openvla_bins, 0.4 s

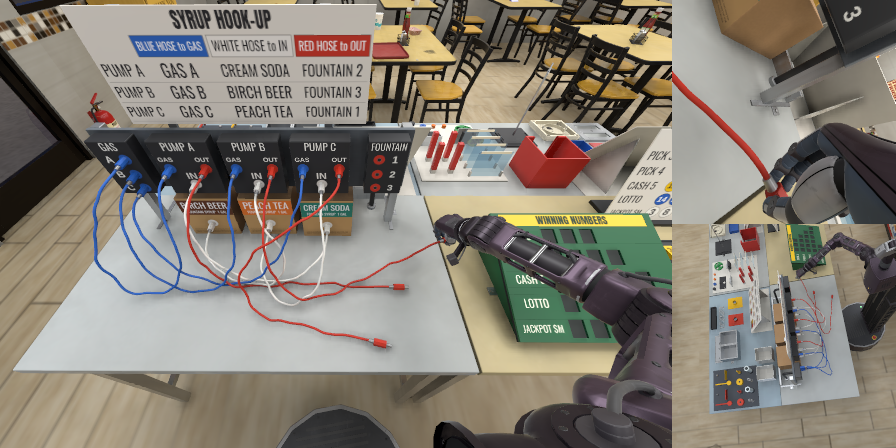R 306 43 728, 27 47 84, -46 -70 54, 11, tips 12 26 105, 20 49 105, 5 50 106, -8 33 50, -18 33 45. Base. Head -9 49. Camera 664, 0 -66 -75

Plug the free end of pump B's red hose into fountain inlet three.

62 104 92 121 59 83 0 128 129 127 128 127 128 128 128 128 128 129 127 128 129 127 128 128 128 128 128
